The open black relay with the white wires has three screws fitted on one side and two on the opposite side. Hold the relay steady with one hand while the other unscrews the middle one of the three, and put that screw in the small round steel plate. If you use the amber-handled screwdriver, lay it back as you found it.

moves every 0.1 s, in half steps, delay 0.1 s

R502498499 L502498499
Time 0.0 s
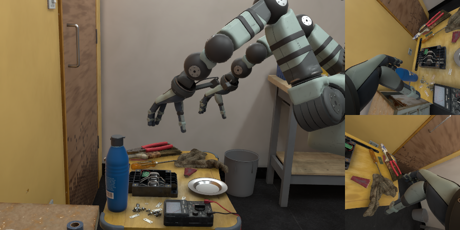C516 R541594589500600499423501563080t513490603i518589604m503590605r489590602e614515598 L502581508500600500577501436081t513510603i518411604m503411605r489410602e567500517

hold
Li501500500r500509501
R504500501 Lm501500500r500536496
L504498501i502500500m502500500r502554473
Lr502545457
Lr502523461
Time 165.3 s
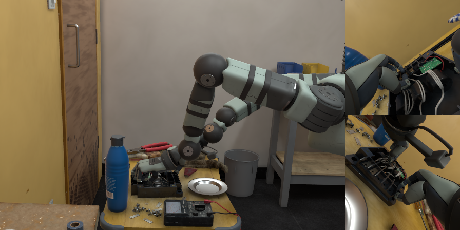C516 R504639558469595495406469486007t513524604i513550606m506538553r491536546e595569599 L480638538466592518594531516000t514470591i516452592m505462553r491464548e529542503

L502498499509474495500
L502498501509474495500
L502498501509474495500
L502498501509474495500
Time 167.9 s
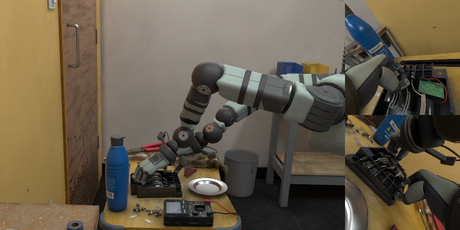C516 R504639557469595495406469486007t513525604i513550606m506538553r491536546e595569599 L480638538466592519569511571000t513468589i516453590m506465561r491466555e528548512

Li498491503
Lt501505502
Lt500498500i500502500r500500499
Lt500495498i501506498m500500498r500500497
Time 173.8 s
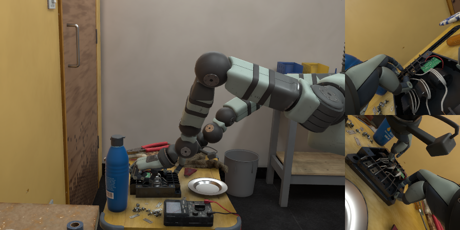C516 R504639557469595495406469486007t514524604i514550606m506538553r491536546e595569599 L480636538472594520596529502010t515476590i514444592m506464562r491466556e529539494

L502498499t499501501
L502500499t499501500
L495504497
L488508495
L485508498
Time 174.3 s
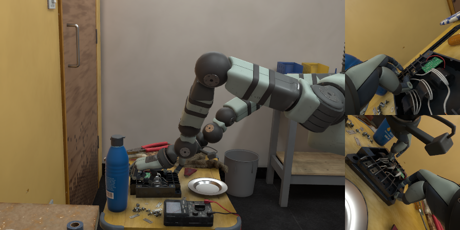C516 R504639557469595495406469486007t514524604i514550606m506538553r491536546e595569599 L479637537472594520596529502010t515477591i514444592m506464562r491466556e529539493

L488502503501500502500
L493500512
L499498517t499499500
L508492512
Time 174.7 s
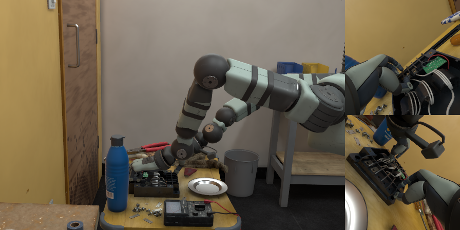C516 R504639557469595496406469486007t515524604i514550606m506538553r491536546e595569599 L476638539471594520596529502011t514478591i514444592m506464562r491466556e529541495

L515488502t500499500
L512492490
L504502484
L495506489
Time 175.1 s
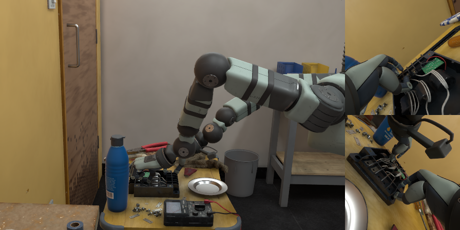C516 R504639557469595496406469486007t515524604i514550606m506538553r491536546e595569599 L478637538471593520596529502010t514477591i514444592m506464562r491466556e529540495

Rt501521492 L491504498
L493500510
L499498517
L508492512
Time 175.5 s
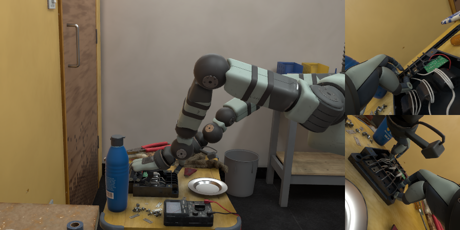C516 R504639558469595496406469486007t515524604i513550606m506538553r491536546e595569599 L476638538471594520596529502011t514477591i514444592m506464562r491466556e529541495

L516488504
L516486491
L513488486
L507494488t500501500
